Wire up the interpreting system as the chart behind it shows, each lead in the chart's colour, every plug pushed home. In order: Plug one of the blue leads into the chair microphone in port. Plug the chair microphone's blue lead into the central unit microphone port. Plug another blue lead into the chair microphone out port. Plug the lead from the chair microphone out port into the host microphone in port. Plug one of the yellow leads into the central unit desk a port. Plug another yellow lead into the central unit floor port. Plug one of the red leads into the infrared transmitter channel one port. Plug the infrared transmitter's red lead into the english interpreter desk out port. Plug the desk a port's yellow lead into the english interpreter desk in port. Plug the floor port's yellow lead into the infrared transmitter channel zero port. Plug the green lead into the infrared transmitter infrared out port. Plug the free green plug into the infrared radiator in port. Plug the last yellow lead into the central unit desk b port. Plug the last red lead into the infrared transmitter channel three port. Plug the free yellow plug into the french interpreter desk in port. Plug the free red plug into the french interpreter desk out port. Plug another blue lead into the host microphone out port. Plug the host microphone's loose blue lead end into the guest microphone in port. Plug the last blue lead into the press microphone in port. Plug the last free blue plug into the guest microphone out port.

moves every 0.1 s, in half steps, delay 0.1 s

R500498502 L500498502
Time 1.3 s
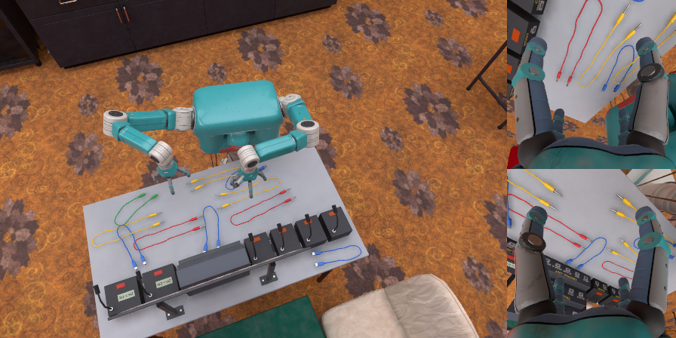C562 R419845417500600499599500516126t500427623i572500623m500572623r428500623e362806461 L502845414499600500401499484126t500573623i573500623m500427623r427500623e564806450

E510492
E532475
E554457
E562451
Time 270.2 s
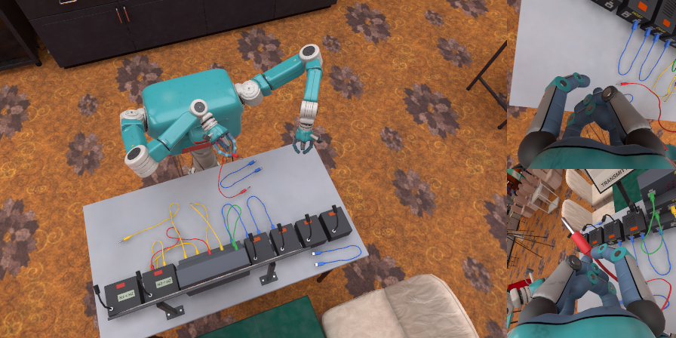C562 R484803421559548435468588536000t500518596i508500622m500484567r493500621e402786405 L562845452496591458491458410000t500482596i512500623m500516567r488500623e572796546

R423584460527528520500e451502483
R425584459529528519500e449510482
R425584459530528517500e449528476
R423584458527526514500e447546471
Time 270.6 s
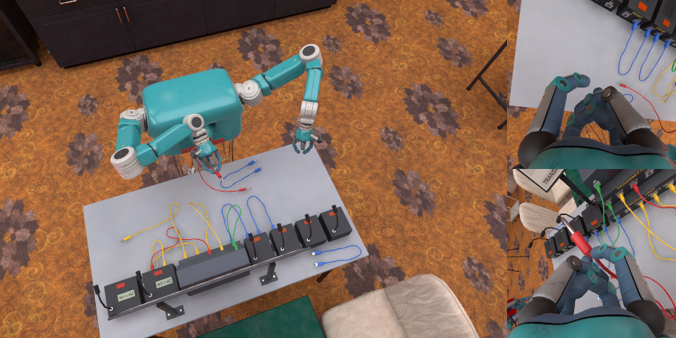C562 R467822412536568437467573560000t500518595i508500622m500484567r493500621e390785401 L563845452496591458491458410000t500482595i512500623m500516567r488500623e572796546

R423584458523522512500e440554471
R423586460516516508500e430556476
R423586460508508503500e419556482
R423586460502502501500
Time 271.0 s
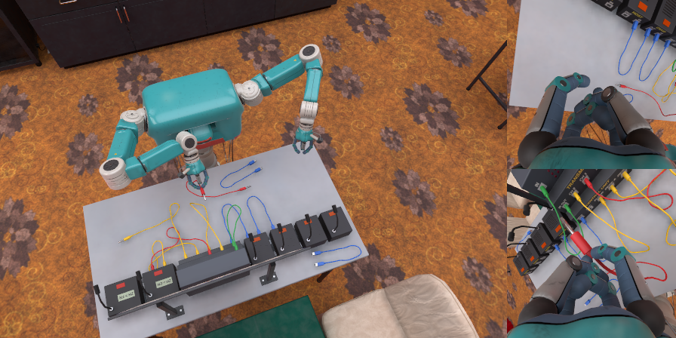C562 R450842403520581445472559576000t500518596i508500622m500484567r493500621e377796395 L563846451495591458491458410000t500482595i512500623m500516567r488500623e572796546

R420586461
R422586462e401566504
R423584458e402564514
R431584448e410554521
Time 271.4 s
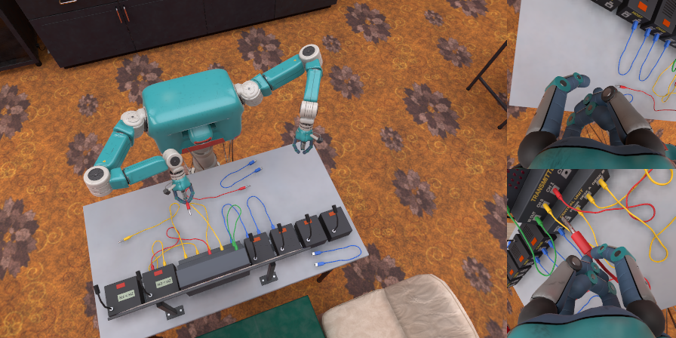C562 R433861394520582446473558577000t500518595i508500622m500484567r493500621e357810394 L562845452495591458491458410000t500482595i512500623m500516567r488500623e572796546

R444582436
R472574418
R496562403
R517544402500500500500e515522493
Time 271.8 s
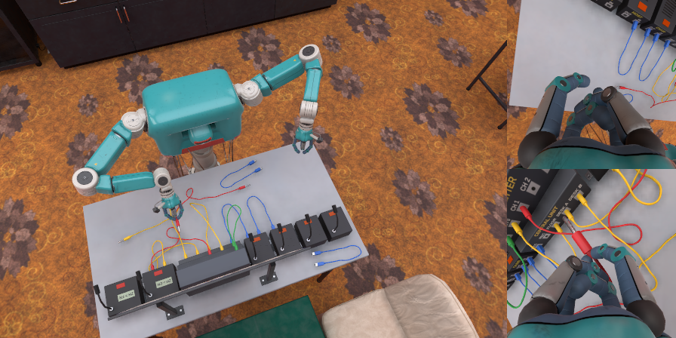C562 R422880380519582446473558577000t500518595i508500622m500484567r493500621e341820399 L562845452496591458491458410000t500482595i512500623m500516567r488500623e572796546

R525532409e530514487
R524520430
R518512453
R509504475
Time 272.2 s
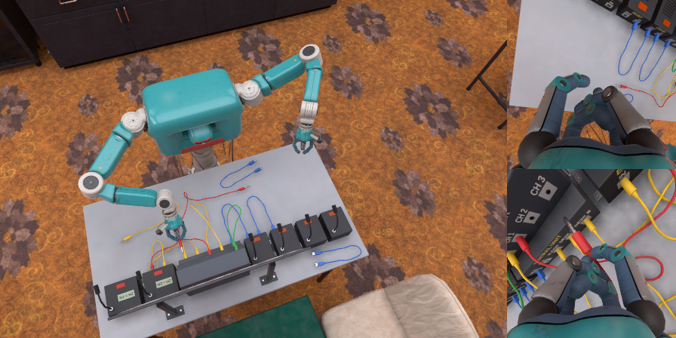C562 R426888360519582446472557577000t500518596i508500622m500484567r493500621e346824397 L563845452496591458491458410000t500482596i512500623m500516567r488500623e572796546

hold
hold
hold
hold
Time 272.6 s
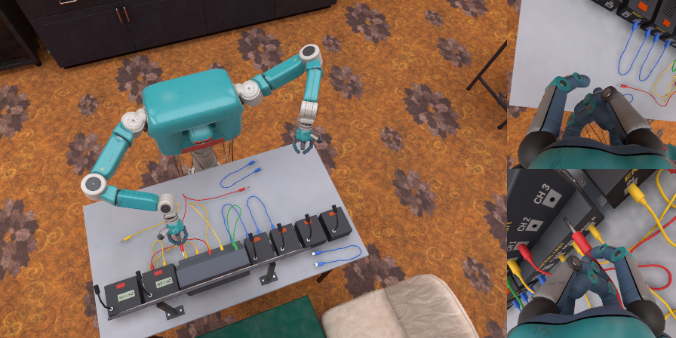C562 R427889357519582446472558577000t500518595i508500622m500484567r493500621e348825396 L562845452496591458491458410000t500482595i512500623m500516567r488500623e572796546

R505498485
R511500470500502500500
R512500466
R511498474
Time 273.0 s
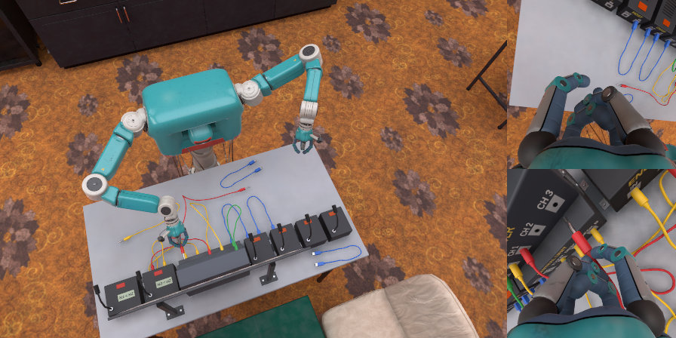C562 R428889354519582446473558577000t500518595i508500622m500484567r493500621e349826396 L562845452496591458491458410000t500482595i512500623m500516567r488500623e572796546

R505496485
R501496496
hold
hold
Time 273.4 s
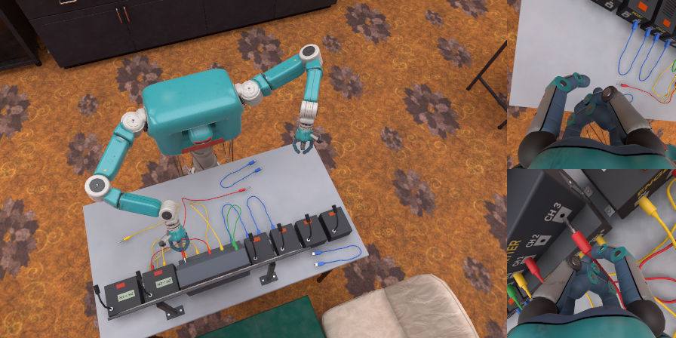C562 R429889350519582446473558577000t500518596i508500622m500484567r493500621e351826395 L562845452496591458491458410000t500482595i512500623m500516567r488500623e572796546

R501498498
R501498496502500501500
R502498494
R502498494
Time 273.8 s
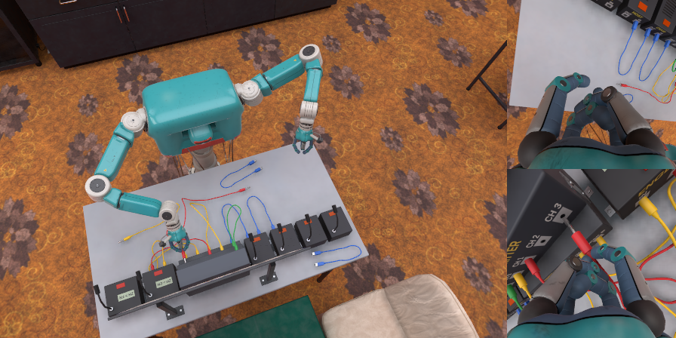C562 R430889349519582446473557578000t500518595i508500622m500484567r493500621e352826395 L562845452496591458491458410000t500482595i512500623m500516567r488500623e572796546

R502498494
R502496494
R503496492
R503496492
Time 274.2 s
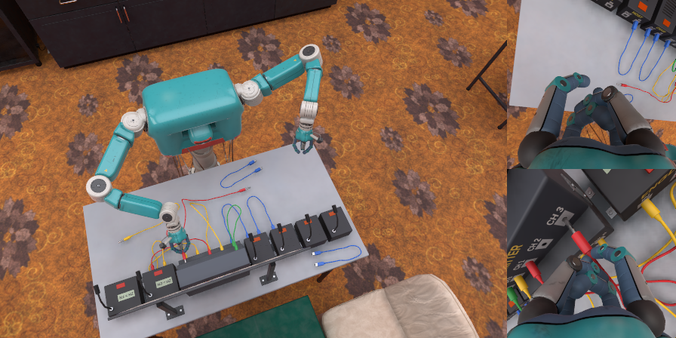C562 R430889348518582446473557578000t500518596i508500622m500484567r493500621e353826395 L562845452496591458491458410000t500482596i512500623m500516566r488500623e572796546

hold
hold
hold
R503498492
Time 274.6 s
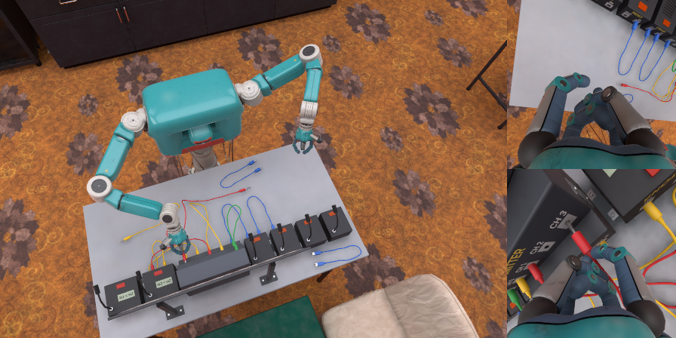C562 R431889347518582446473557578000t500518595i508500622m500484567r493500621e353827394 L562845452496591458491458410000t500482595i512500623m500516567r488500623e572796546

R507498481
R508496477
R509496475
R508496477
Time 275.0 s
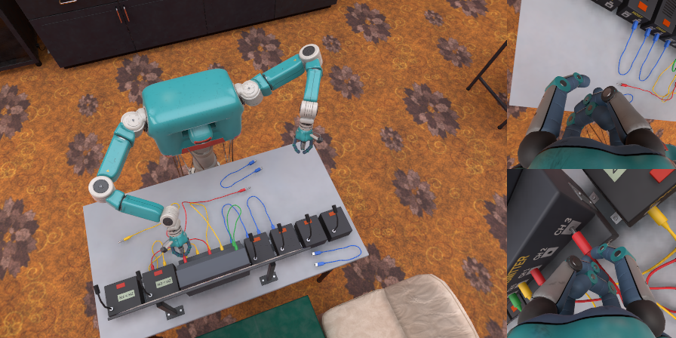C562 R432890344518583447473556578000t500518595i508500621m500484567r493500621e355827394 L562845452496591458491458410000t500482595i512500623m500516567r488500623e572796546

R508496477e514494496
R507496479
R507496481
R508496477
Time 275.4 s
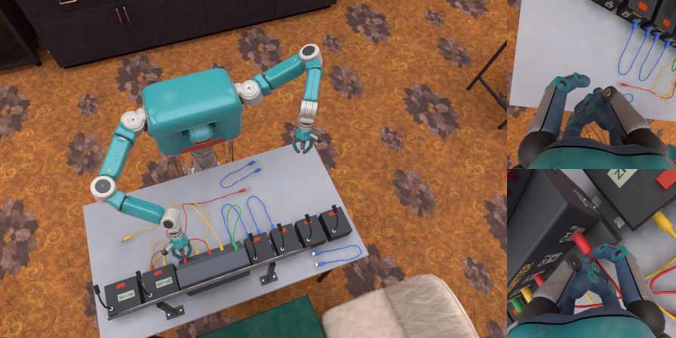C562 R433889341518583447473556578000t500518596i509500621m500484567r493500621e357826393 L562845452496591458491458410000t500482595i512500623m500516567r488500623e572796546

R509496474
R510496472
R507496473
R505496479
